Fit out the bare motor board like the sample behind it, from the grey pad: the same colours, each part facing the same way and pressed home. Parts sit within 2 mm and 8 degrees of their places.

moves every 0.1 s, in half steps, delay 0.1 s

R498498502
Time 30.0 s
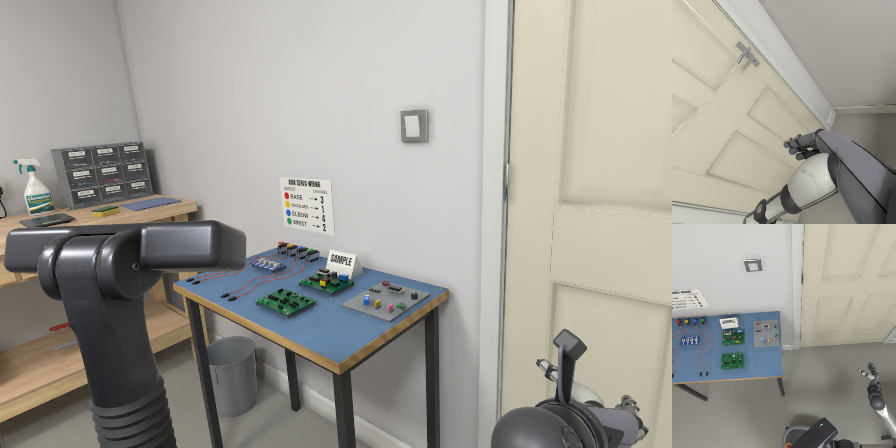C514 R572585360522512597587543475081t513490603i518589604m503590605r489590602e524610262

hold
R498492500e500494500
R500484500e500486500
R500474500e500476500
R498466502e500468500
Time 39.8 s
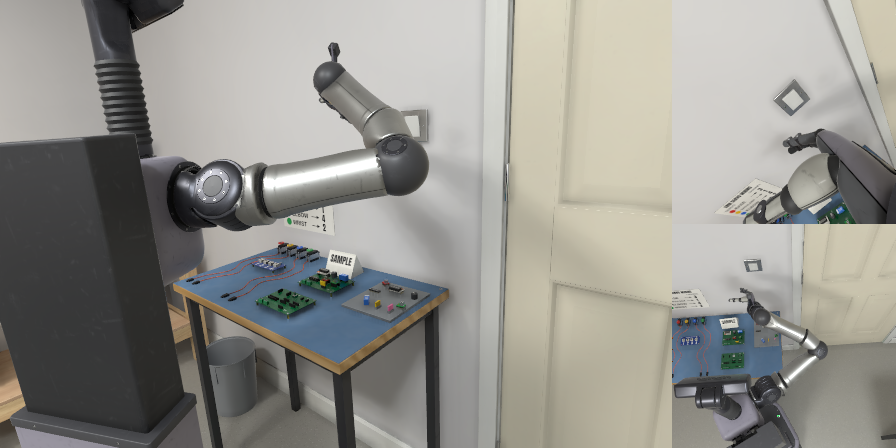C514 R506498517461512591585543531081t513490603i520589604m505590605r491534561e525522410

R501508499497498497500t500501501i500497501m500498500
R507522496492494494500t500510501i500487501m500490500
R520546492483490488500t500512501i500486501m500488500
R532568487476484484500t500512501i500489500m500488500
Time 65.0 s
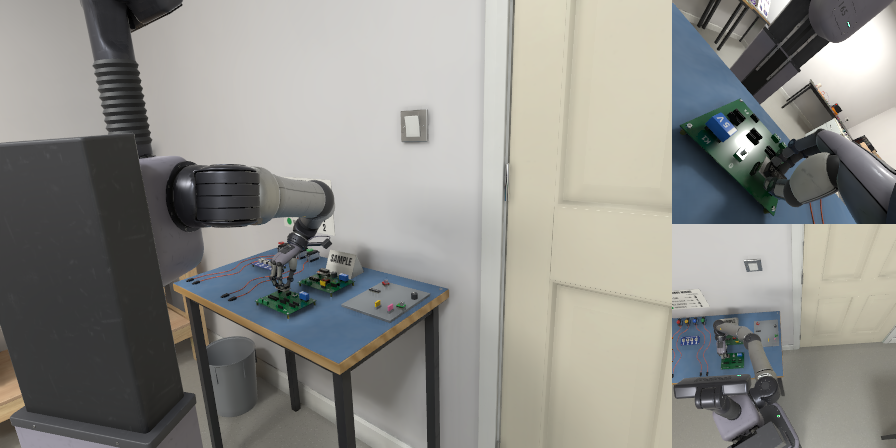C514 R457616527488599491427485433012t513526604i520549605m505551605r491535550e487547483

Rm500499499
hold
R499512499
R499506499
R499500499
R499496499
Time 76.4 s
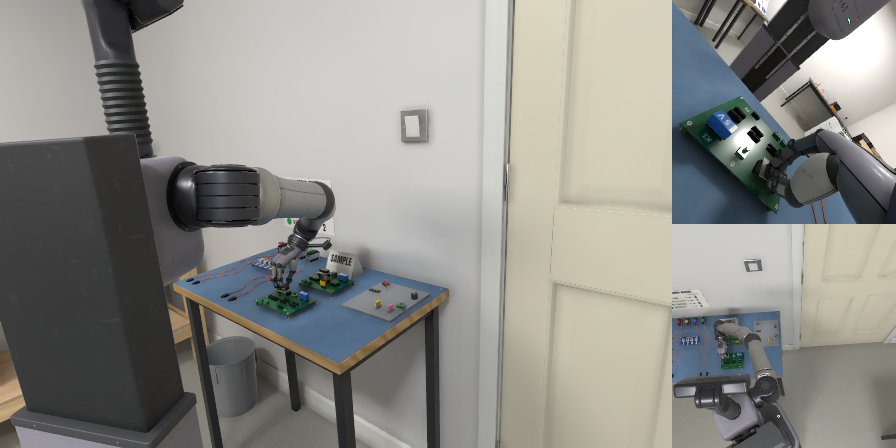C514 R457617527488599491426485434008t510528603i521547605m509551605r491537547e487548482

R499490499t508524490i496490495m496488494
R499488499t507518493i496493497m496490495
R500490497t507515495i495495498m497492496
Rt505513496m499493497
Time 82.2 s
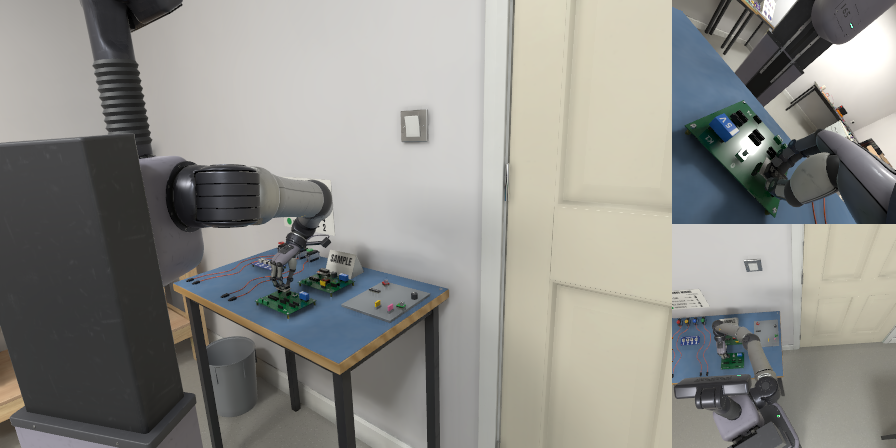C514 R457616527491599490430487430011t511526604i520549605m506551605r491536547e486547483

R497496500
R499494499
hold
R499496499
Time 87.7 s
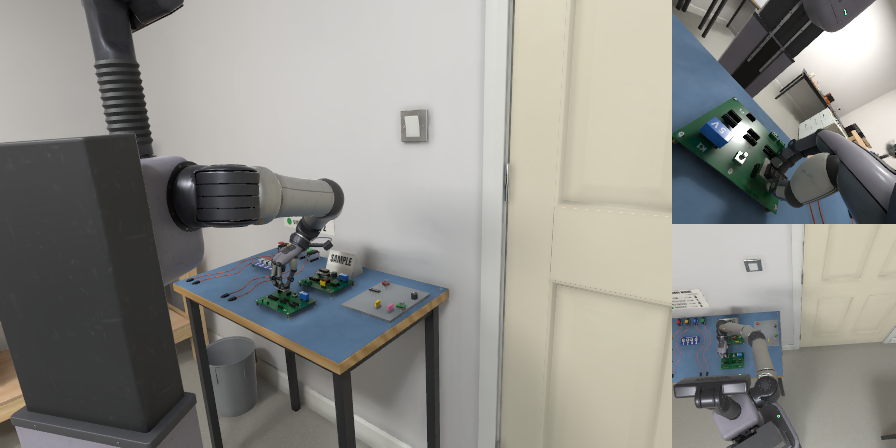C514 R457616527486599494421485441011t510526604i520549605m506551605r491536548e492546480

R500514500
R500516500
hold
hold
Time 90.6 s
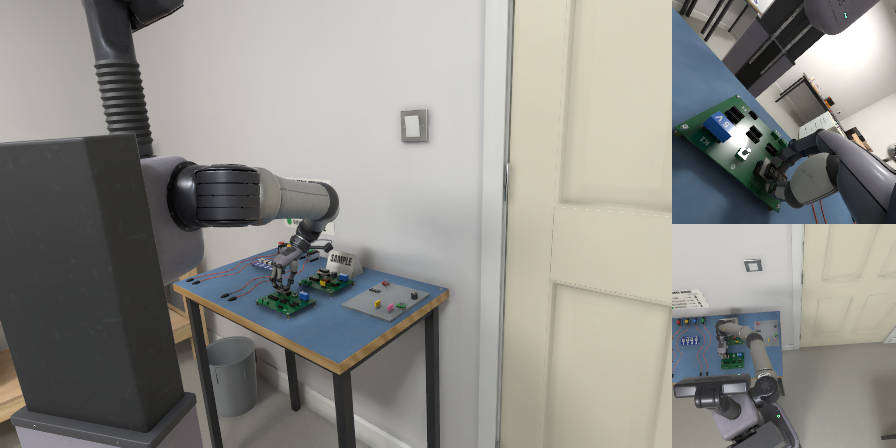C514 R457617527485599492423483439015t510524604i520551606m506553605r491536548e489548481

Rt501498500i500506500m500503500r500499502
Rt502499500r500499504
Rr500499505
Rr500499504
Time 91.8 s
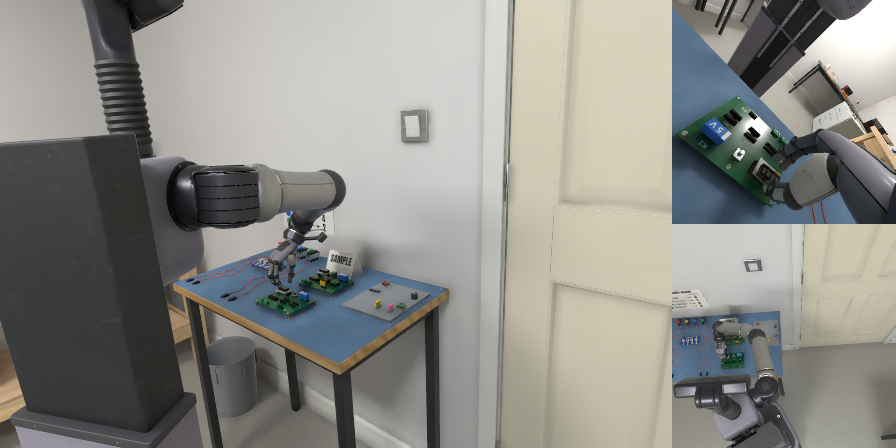C514 R457613528499600500421500438023t512522604i520557606m506557605r491533555e494541480

Rt500504500i500494500m500495500
Rt500505500i500493500
Ri500493500m500494500
Rt500504500i500493499m500494499
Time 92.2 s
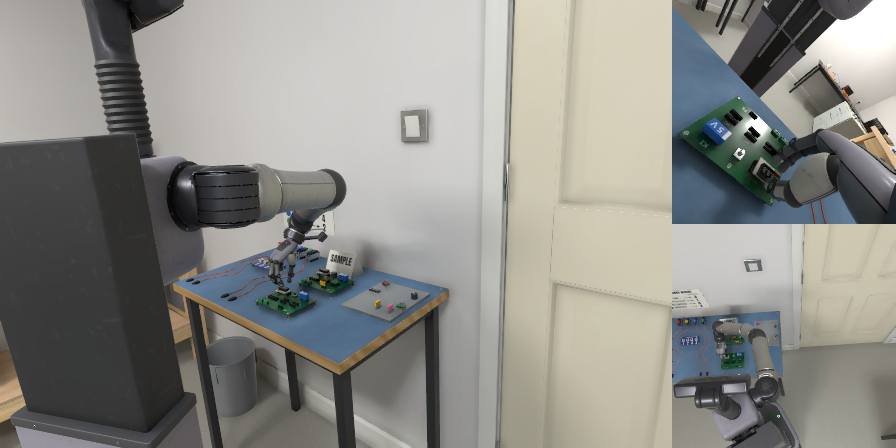C514 R458613528499600500421500438014t512525604i520552606m506553606r491533555e494541480

Rt500504500i500493500m500494500
Rt500504500i499494500m500495500
Rt500504500i499495500m500495500
Rt500504500m500495500
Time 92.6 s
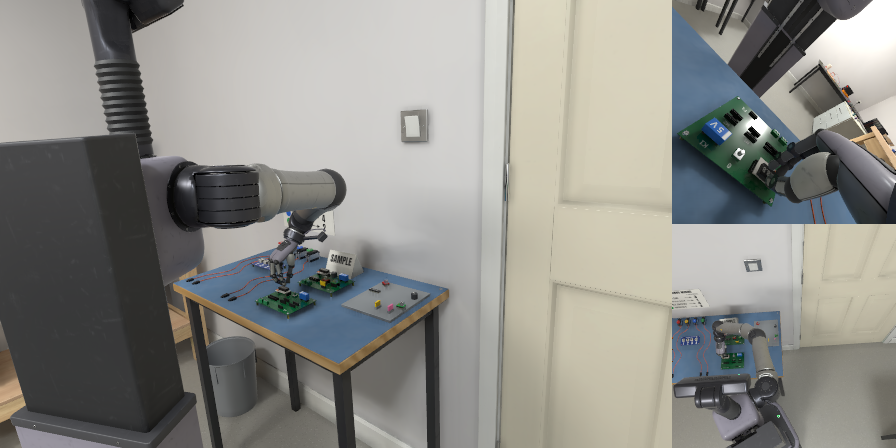C514 R458613528499600500421500438003t513530604i520545606m506546605r491533555e494541480

Rt500505500
R499502499t500505500
R499506499t500502499i500499499m499498499
R497510500t501505498i499496499m499497498r500500499
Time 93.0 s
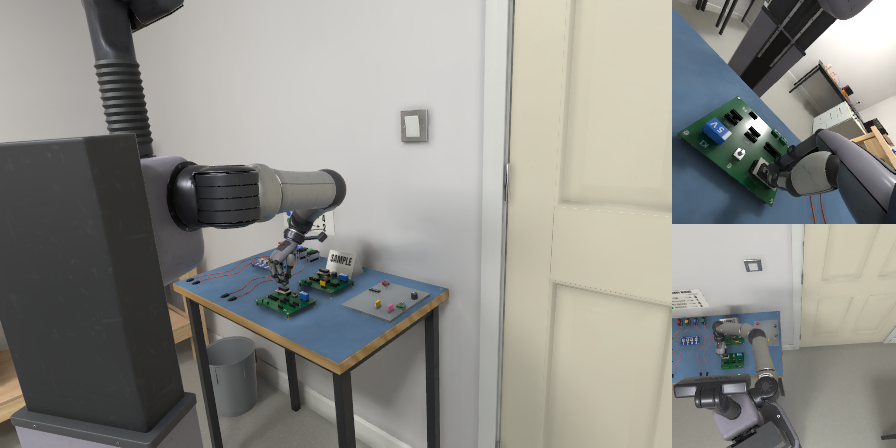C514 R458613528499600500421500438000t513534605i520543606m506543606r491533555e494541480

R497514500i500497499r500500498
R499518499m500498499r500500497
R497518497t500504499
R499516499r500501498
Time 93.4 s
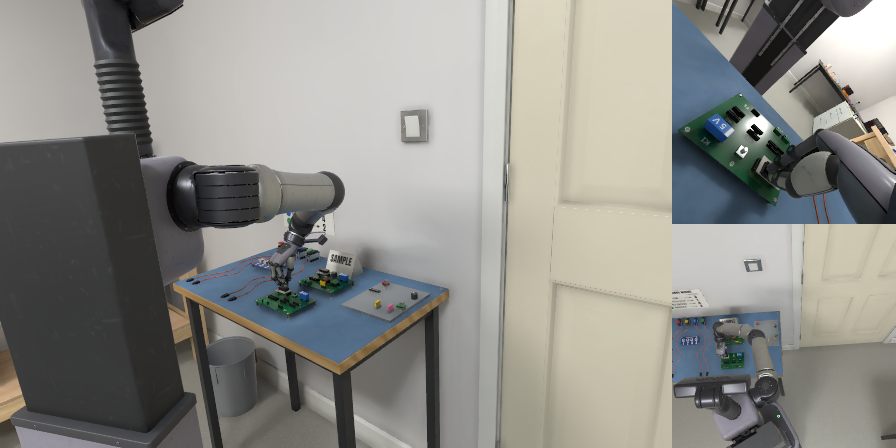C514 R457615528499600500421499438000t513534604i520540605m505541605r491534553e493542480

hold
Rt501510497i499498499m500497499r500501499
R500516500500500497500t502515494i498496498m499495497r500501498
hold
R501516501r500500498
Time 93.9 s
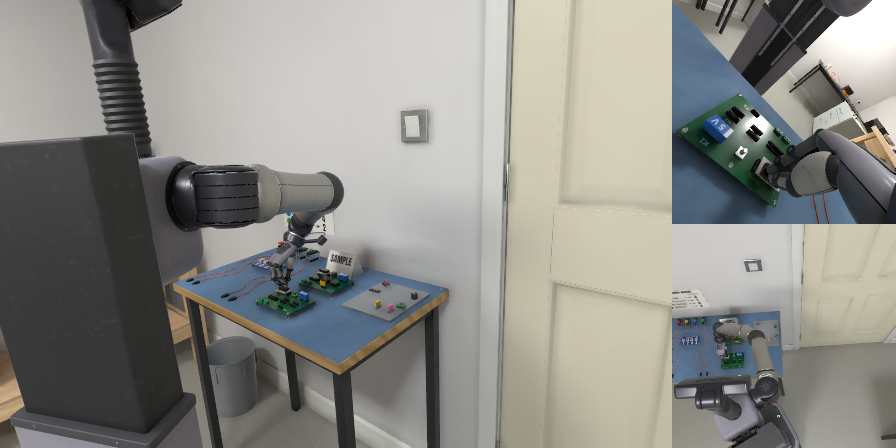C514 R457615527499600500421500438000t512535604i519539604m505540604r491535551e493543480

Ri498493497m500494497r500501498
Rm500494498
R501518501t502512495r500501498
R501522501i498494498m500495498
Rt502512496
R503520503i499495498r500500499
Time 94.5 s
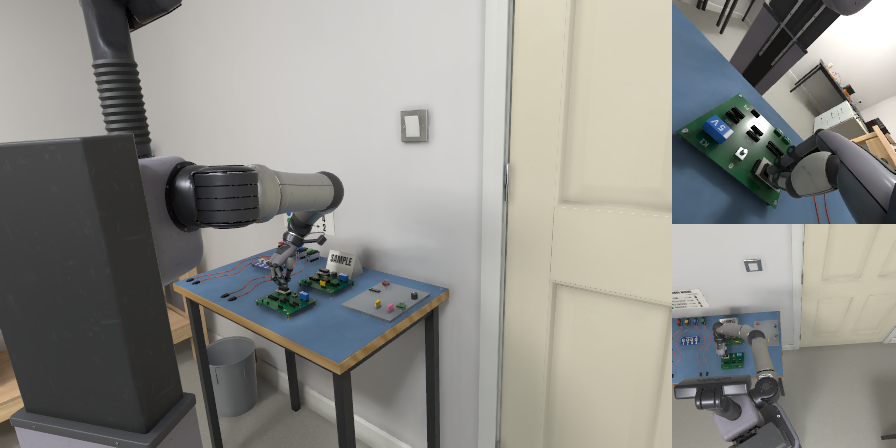C514 R457615527500600500421500438000t512534604i519538604m504538604r491536548e493543480

R501510501t502512496i499498499m500498499
R501498501t502511496m500499499
R503492500t501509497i499500500
R501486501t501510496i500498499r500500501
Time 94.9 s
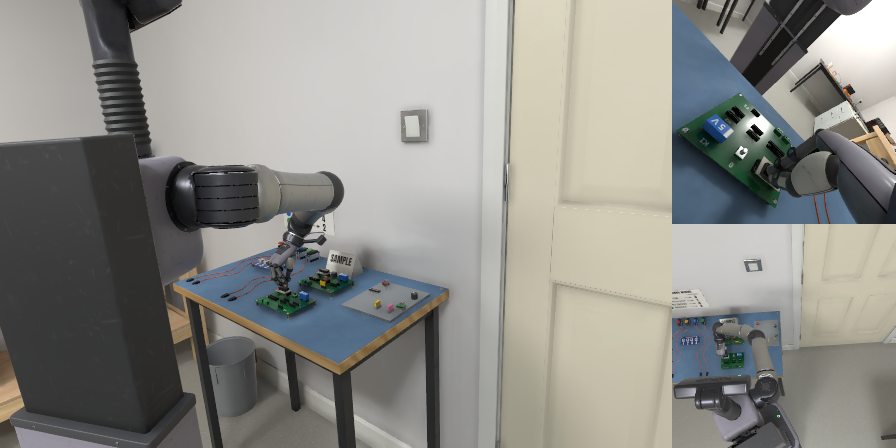C514 R457616527500600500422500438000t512534604i519539604m505539604r491536547e493542480

R499486499t501505498i501502500m500502500r500499502
Rt500495500i501510502m500510501r500498505
Rt500488501i501517502m500514501r500499505
Ri501515501m500514501r500499505
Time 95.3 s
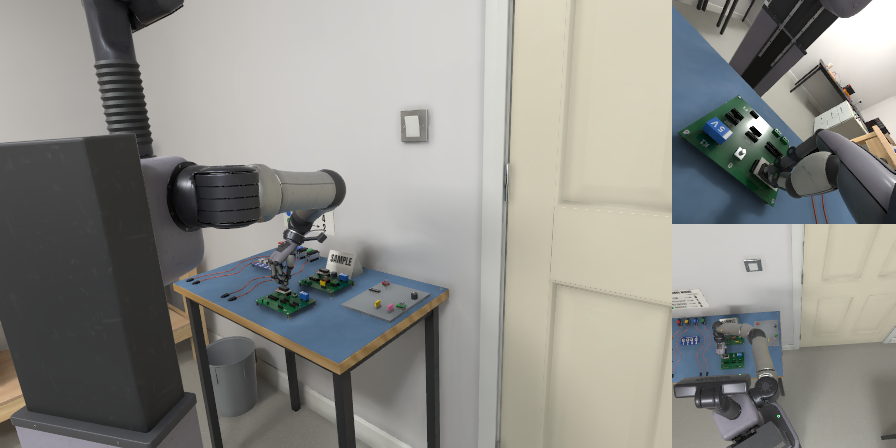C514 R458614528500600500421500438000t512534604i520541605m506543604r491535549e494541480

Rt500491500i500510499r500499504
hold
hold
hold
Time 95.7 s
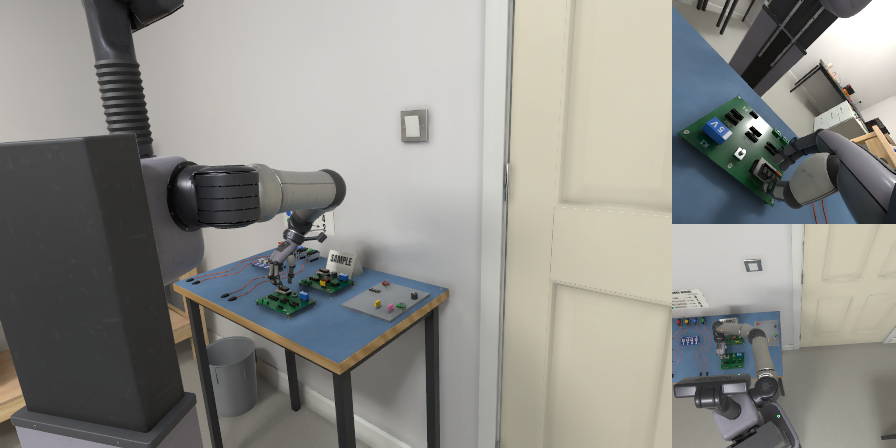C514 R458614528500600500421500438021t512522605i520555606m506556605r491534555e494541480

hold
hold
R496508498
R494516497
R494518497
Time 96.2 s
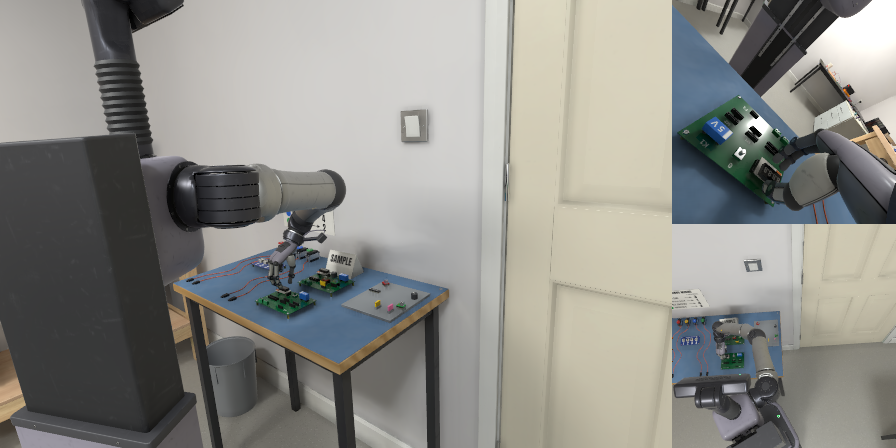C514 R457615528500600500421500438022t512522604i520556606m506557605r491533555e494541480

R496514498
hold
hold
Rm499500500
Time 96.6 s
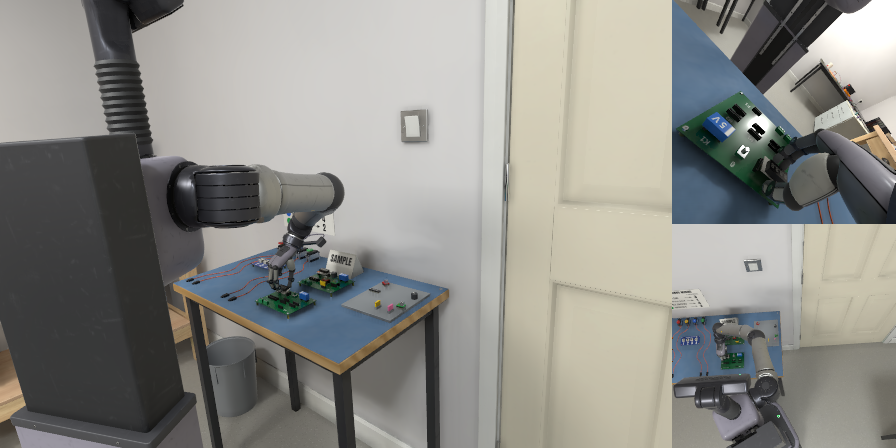C514 R457617527500600500421500438022t512522604i520556606m506557605r491533555e493543480

Rt500505500i500494500m499495500
hold
Ri500493499m500494499
R501500501500500500500t500504500i500494499m500500499
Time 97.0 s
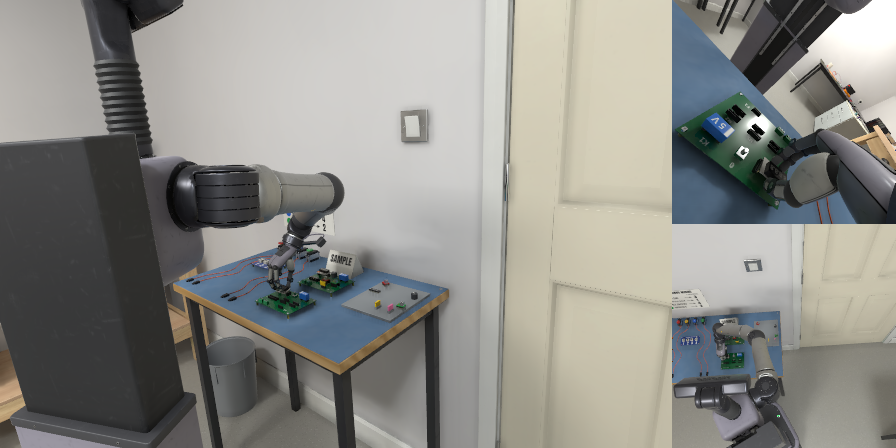C514 R457617527500600500422500438016t512525604i520552606m505555606r491533555e493543480

Rt500501500i500498499m500498499
Rt501505498i499497499m500497499
Rt502509497i499496499m500495499r500500498
Rt502511496i499494498m500494498
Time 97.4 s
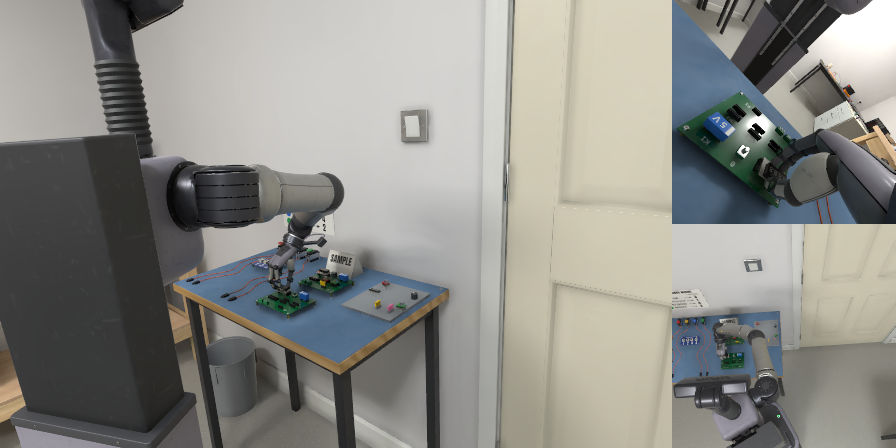C514 R457617527500600500422500438013t512526604i520550605m505554605r491533555e493543480

Rr500500497
R499498499
R499496499r500500498
Rr500500498
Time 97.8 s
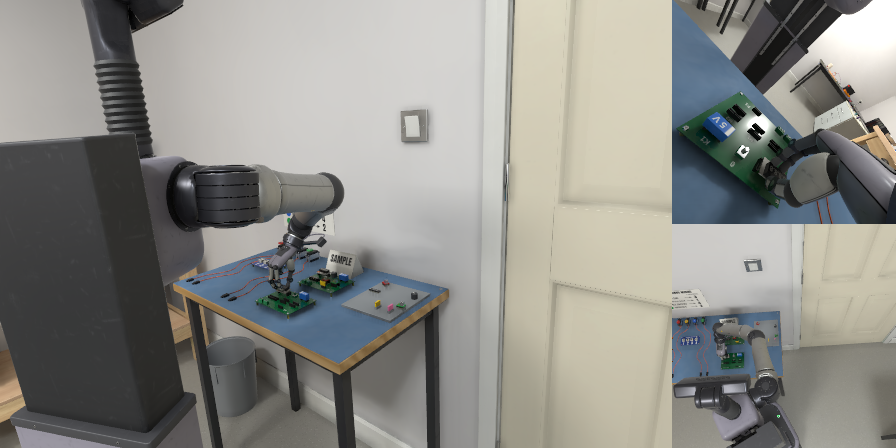C514 R457617527500600500422500438011t513527604i520550605m505553605r491534552e493543480

hold
Rm500496499r500501498
hold
hold
R499492499r500501498
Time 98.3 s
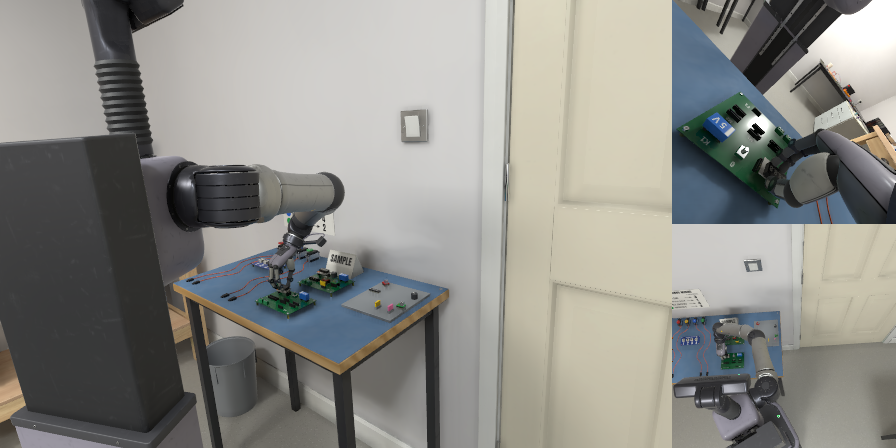C514 R457617527500600500422500438011t513527604i520550605m506552605r491534549e493543480

R499488499
R499486499
R500490497
hold
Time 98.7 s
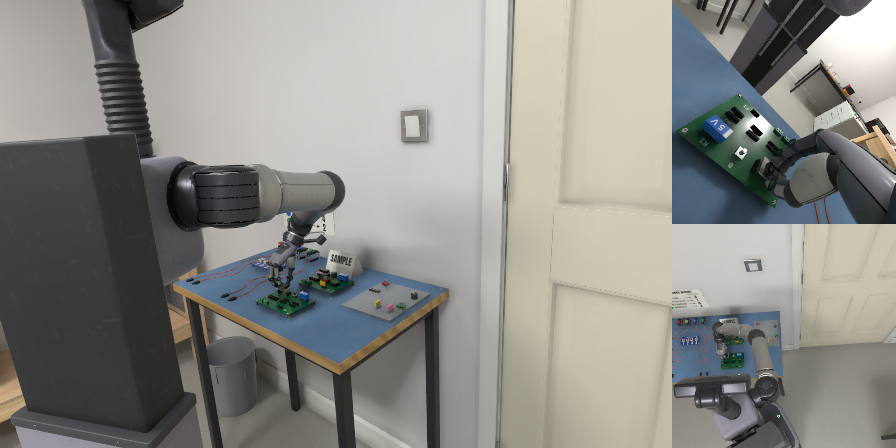C514 R457615527500600500422500438011t513527604i520549605m506552605r491535548e494542480

R499496499
hold
hold
hold
R501500499491500517500
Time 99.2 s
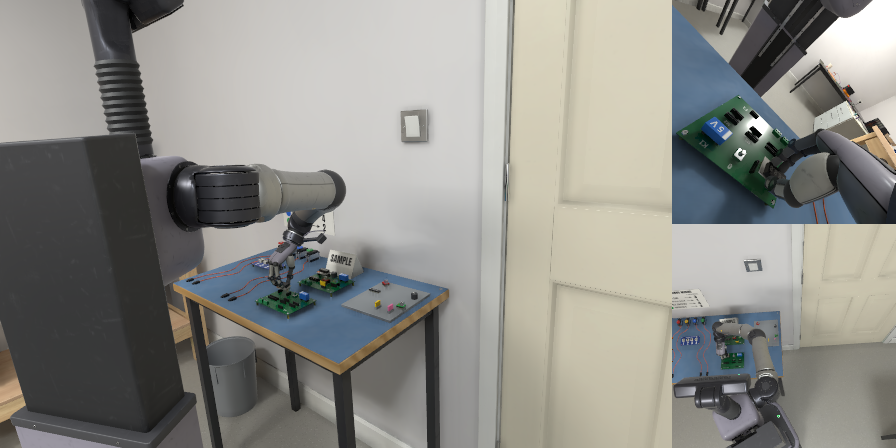C514 R457614527500600500422500438011t513527604i520549605m506552605r491535547e494542480

R504502499483502532500
R504504499485502531500
hold
R499502499
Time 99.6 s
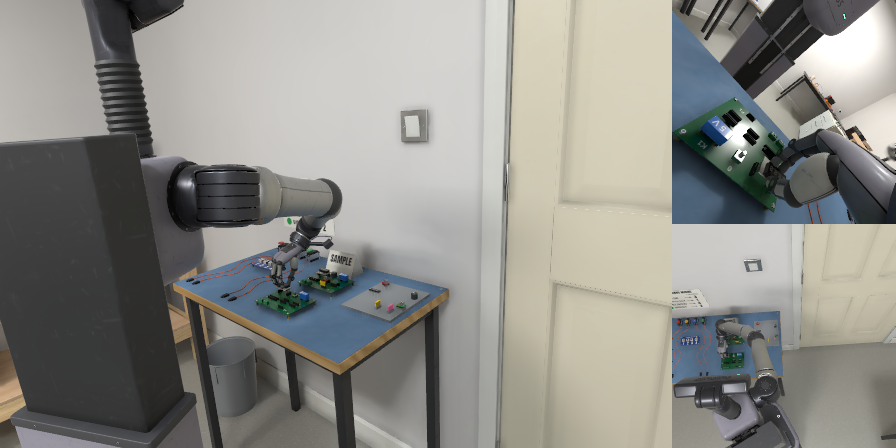C514 R458615527485599493422483439011t513527604i520549605m506552605r491535547e491546480

R499502499
R499506499
R499508499
R499508499
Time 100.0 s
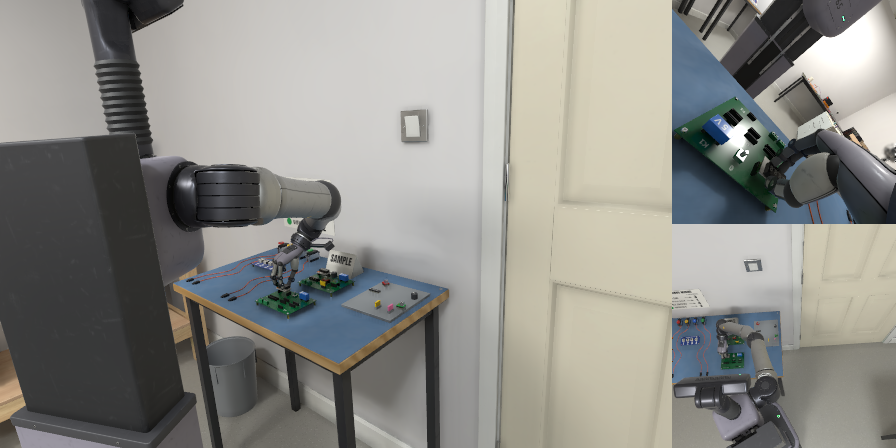C514 R458616527484598492422483439011t513527604i520549605m506552605r491535547e491547481

R499510499
hold
hold
hold
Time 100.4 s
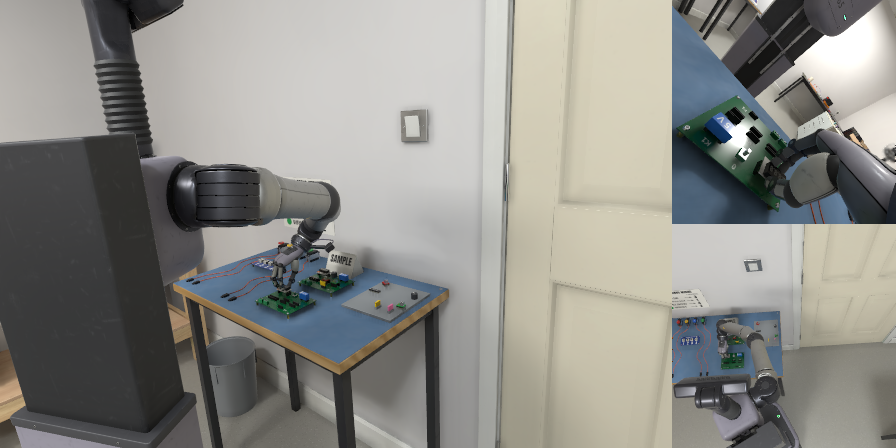C514 R458617527484598492422483439011t513527604i520549605m506552605r491535547e490548481

R497504500t502520492i498490496m499492497
R497506500t504532484i496484493m499486494
R497510500t505537479i496481491m499483492r500501500
R497514500
R497518500i499480491
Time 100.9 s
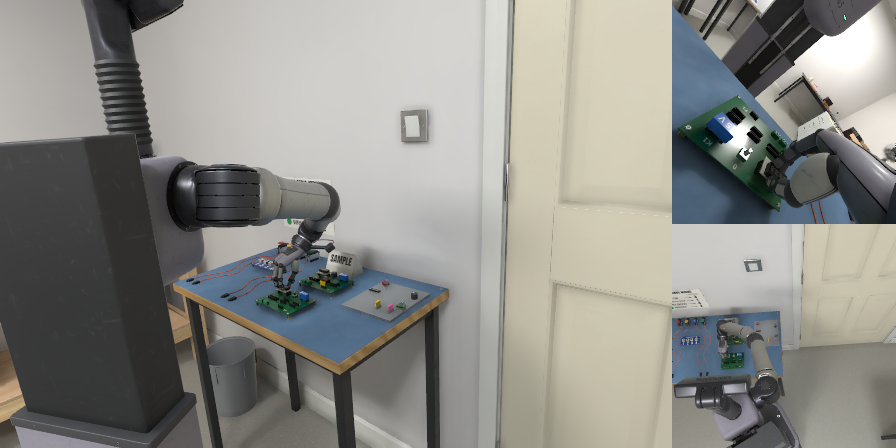C514 R458617527484598492422483439009t512528603i518549605m509551604r491536547e490548481

R499524499m495484492
Rm495483491
R496520498
R496512498
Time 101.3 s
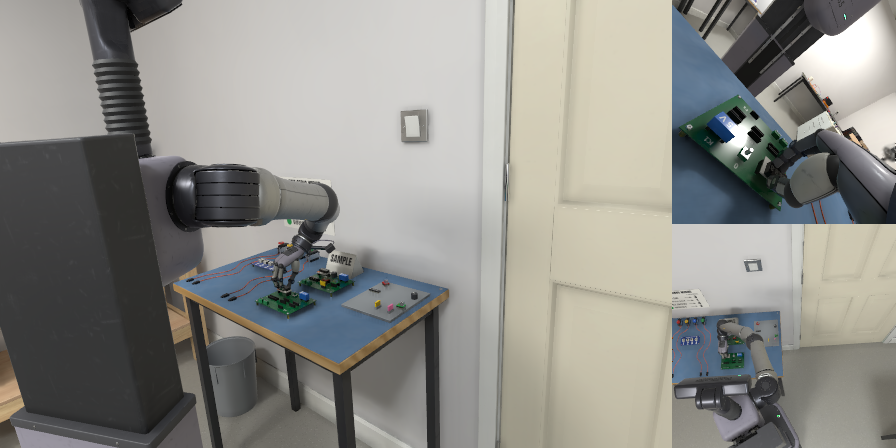C514 R458617527484598492422482440009t512529603i518549605m506551605r491536547e489549481

R494502500
R494496500
R494494500
R494494500500500500500
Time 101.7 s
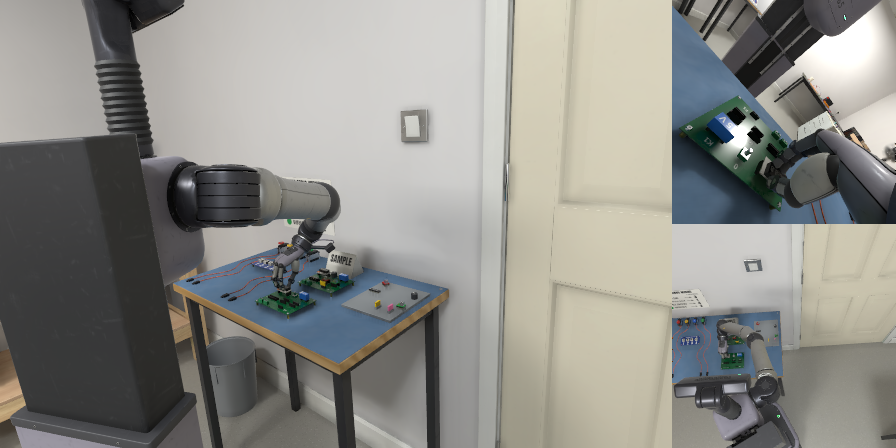C514 R458617527484598492422483439009t511528603i518549605m505551605r491536547e490548481

hold
hold
R494498500t506533482i498482491m499484491r500500499
Rt504523490i499487495m499489495
Rt501508498i499496499m499496499r500500499
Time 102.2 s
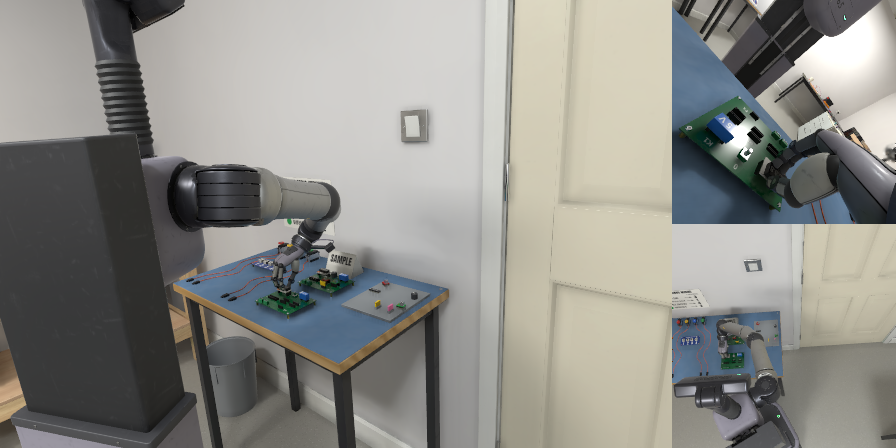C514 R458617527484598492423483439009t511528603i519548605m506551605r491536547e490548481

Rt499500500i497501500m499501500r500500501
Rt499498500i499502500m500502500r500500501
R496500501t500498500i499503500m500504500
Rt500497499i499504500m500505500
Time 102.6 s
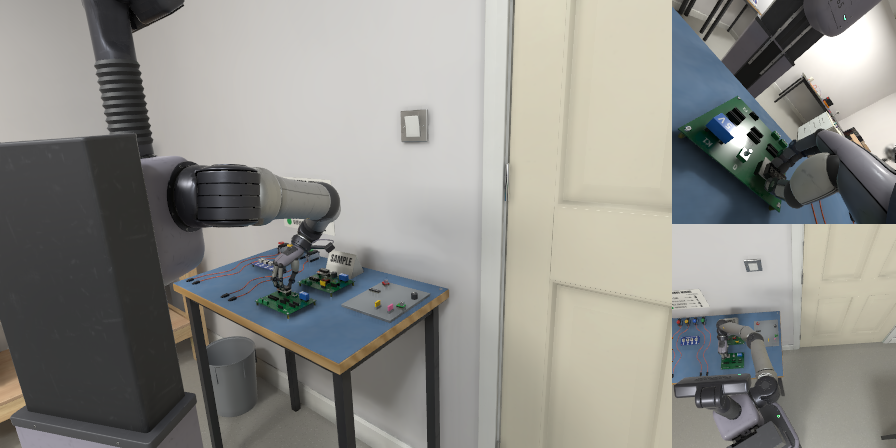C514 R458617527484598492423483439013t511525604i519550605m506552605r491536547e490548481

Rt501496500i500505500m499506500r500499503
Rt501497500i501504500m499507501r500498505
R494496500t501497501i502505500m499509501r500498506
R496490498m500503501
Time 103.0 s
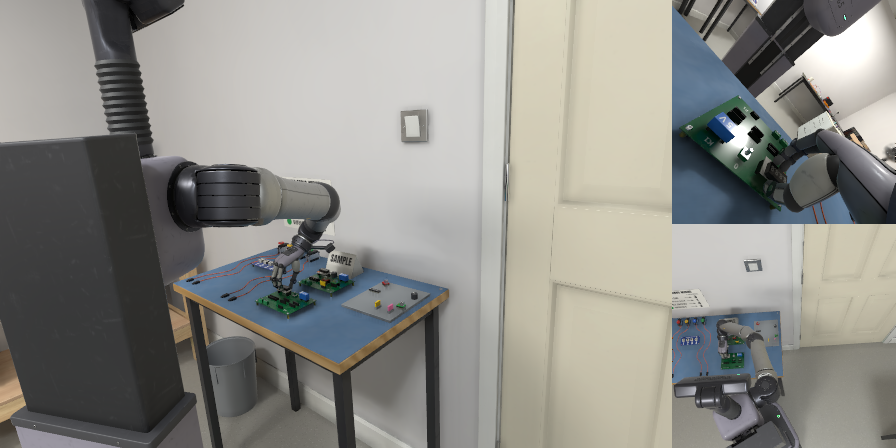C514 R458617527484598492422482439021t512522604i518555605m505557604r491535550e490548481

R499484499r500500503
R500480500m500498500
R501478499t500499500i500501500m500499500
R510476496500494500500i500501500
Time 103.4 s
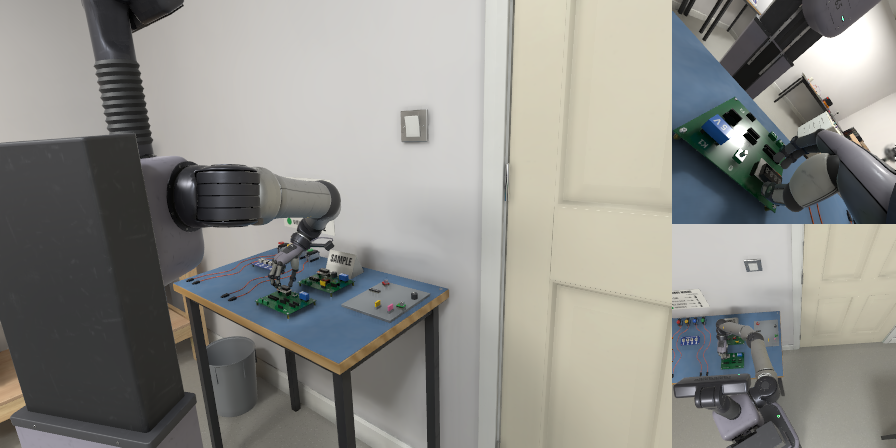C514 R458615527484598492422483439027t512520604i520558605m505560605r491534555e491547481

R526476492501486499500
R554482488502470496500
R583488483503456494500
R610494477503442494500
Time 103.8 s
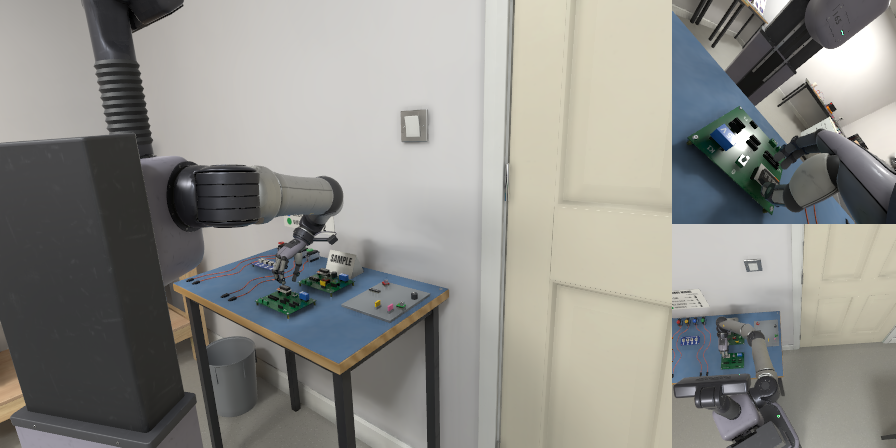C514 R462611526486599491428484433028t512519604i520559605m505560605r491534555e492545480

R627496472506434495500
R635498469506428495500
R638498469506426495500
R638498469506426495500
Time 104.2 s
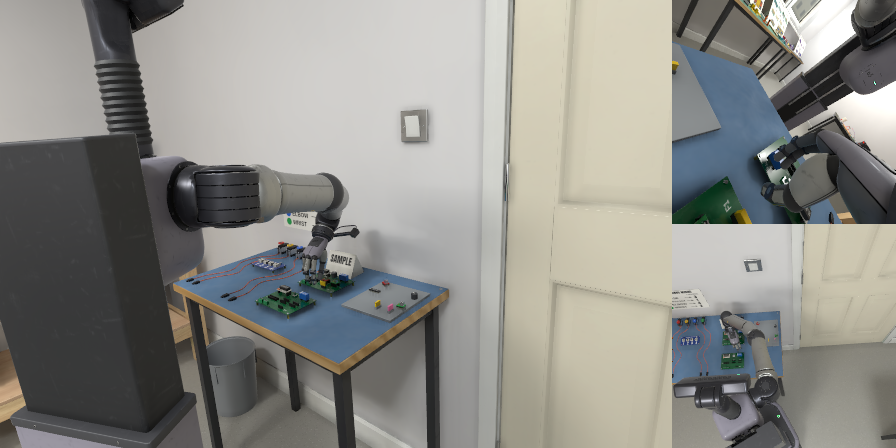C514 R484611522492599491458488410028t512519604i520559605m505560605r491534555e493543480

R638498469506426495500
R640498468507426496500
R640498468509426497500
R640496468509426497500
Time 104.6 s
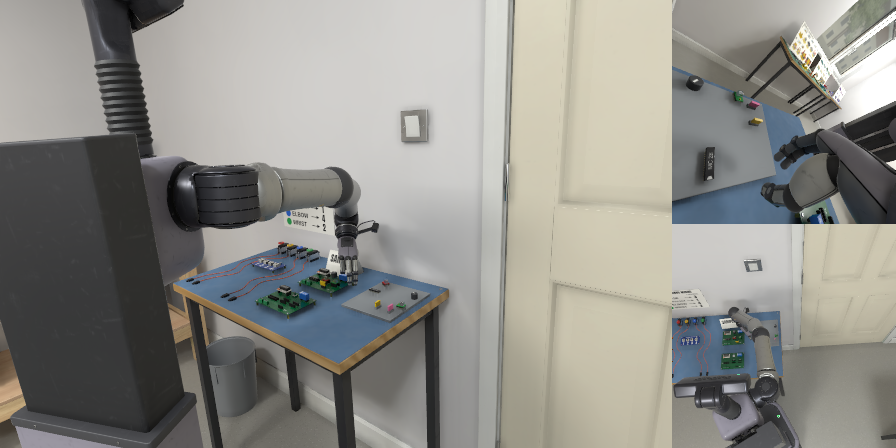C514 R509611516498600493502493400028t512519604i520559605m505560605r491534555e499539476

R637496468508428500500
R625498470508434500500
R610500474506442500500
R583504480506456500500
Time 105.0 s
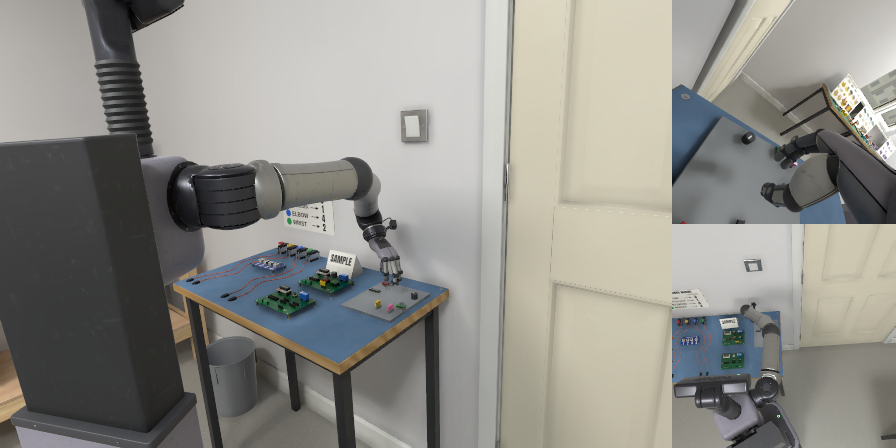C514 R534611511500600498544498410028t512519604i520559605m505560605r491534555e509534467

R554506488503470500500
R527506494503484500500
R510506496
hold
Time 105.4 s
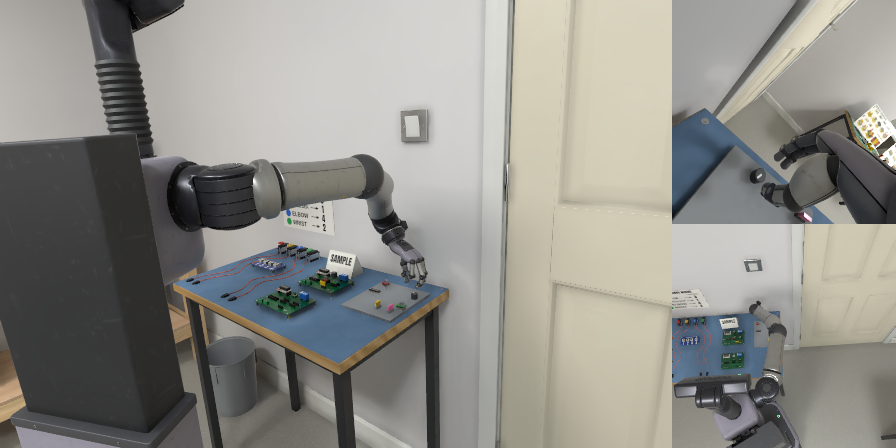C514 R546612508500600500563500422028t512519604i520559605m505560605r491534555e513533462

hold
R497498500
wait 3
R499508499499486499500
R499520499499472499500
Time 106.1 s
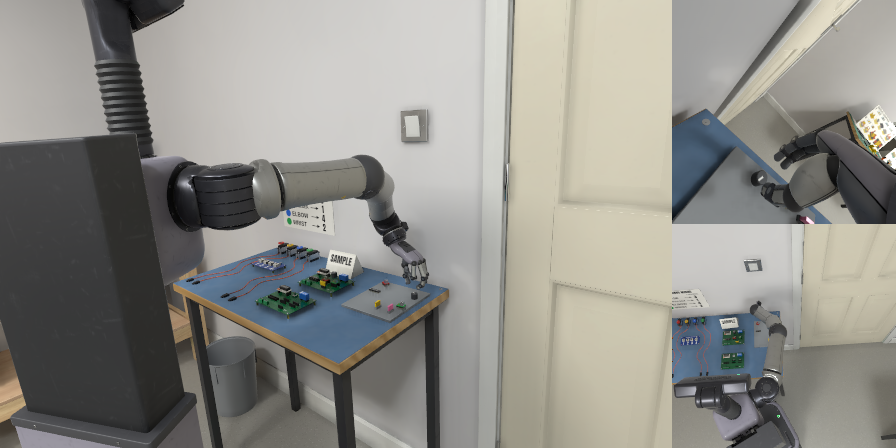C514 R547612508500600500563500423028t512519604i520559605m505560605r491534555e514533462

R499530499500472500500
R499534499500480500500
R499530499
R499522499
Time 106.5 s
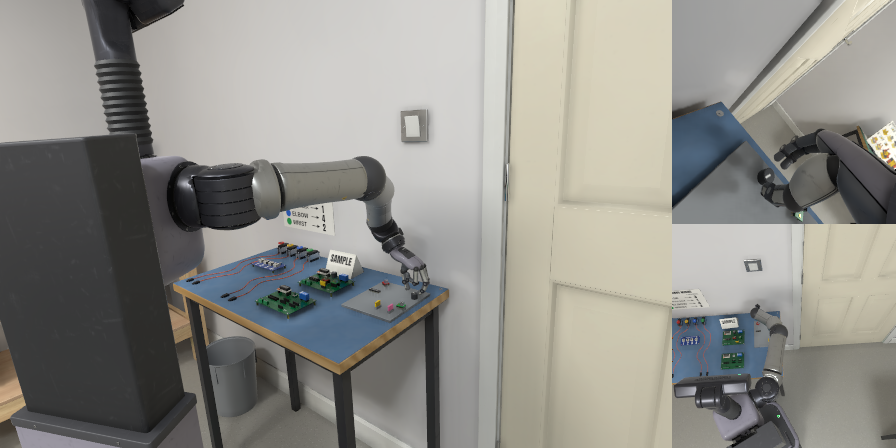C514 R547617508500600500574500433028t512519604i520559605m505560605r491534555e514534461

R499510501
R497504500
hold
Rt500504500i500495500m500496500
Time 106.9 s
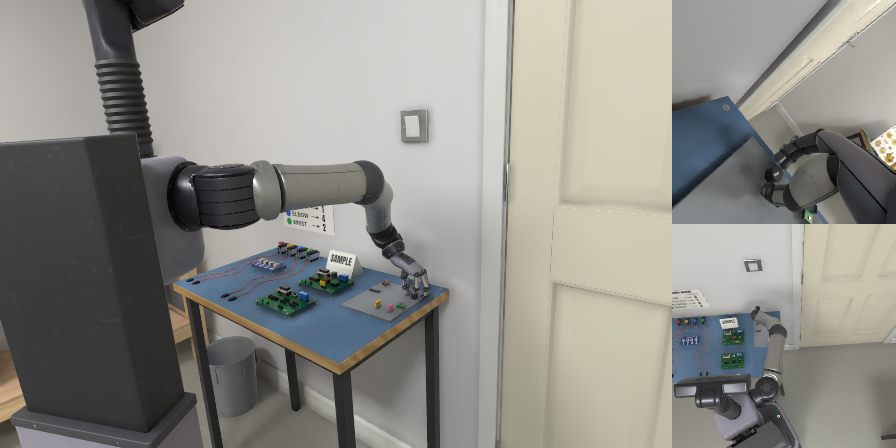C514 R547620508500600499575500434028t512519604i520559605m505560605r491534555e513536462

Rt500505500m500495500
Ri500494500m500495500
Rt500504500i500494500m500495500
Rt500504500i500494500m500495500
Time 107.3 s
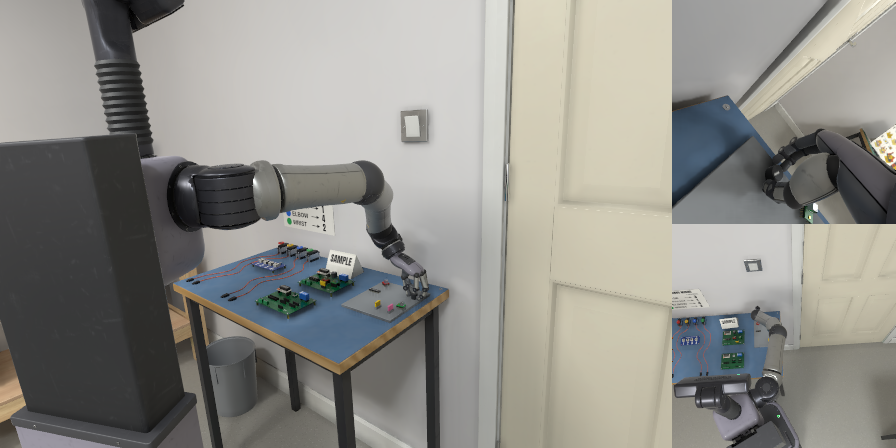C514 R547621508500600499575500434019t512523604i520555606m505555605r491534555e513536462

Rt500504500i500494500m500495500
Rt500499500m500495500
Rt501503499i499498499m500499499
Rt501507498i499498498m500499498r500500499
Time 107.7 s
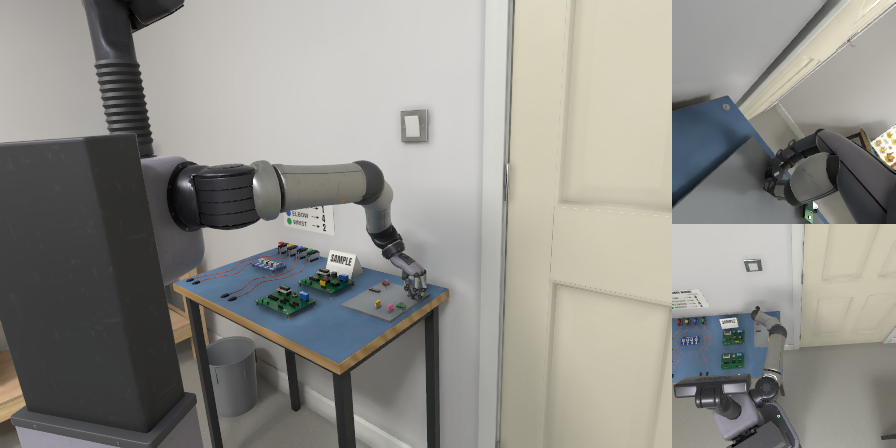C514 R547621508500600499575500434013t512525605i520549606m505550606r491534555e513536462

Rr500500498
Ri500497499m500498499
Rm500497500r500500498
Rr500500498
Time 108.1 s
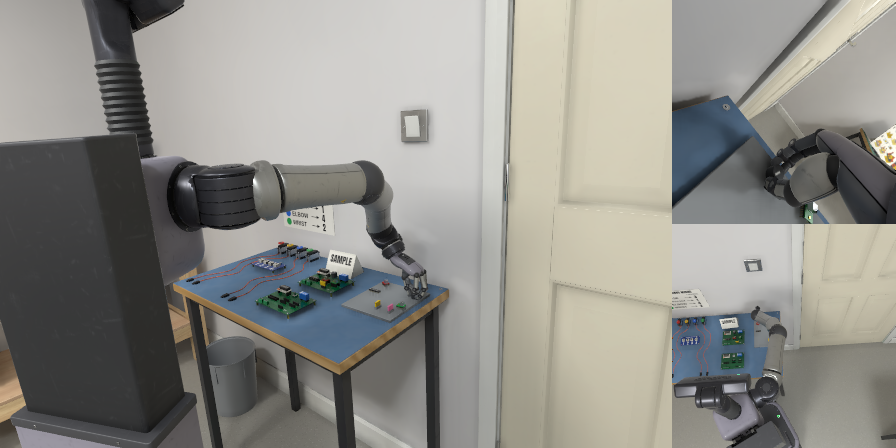C514 R547621508500600500575500434012t513526604i520550605m505551605r491534553e513536462

hold
R499496499
R499490499i499496499r500501499
R499482499
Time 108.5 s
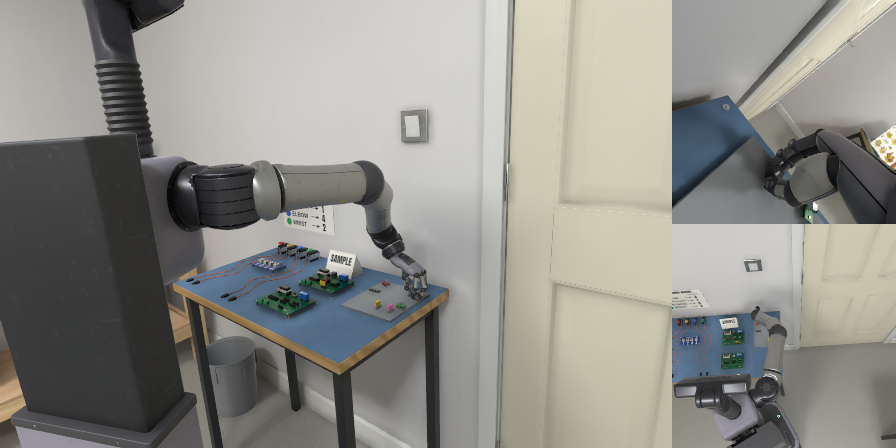C514 R547621508500600499575500434011t513526604i520549605m505550606r491534551e513536462

R497472500
R496464501
R486460502501504499500
R469464502500512500500
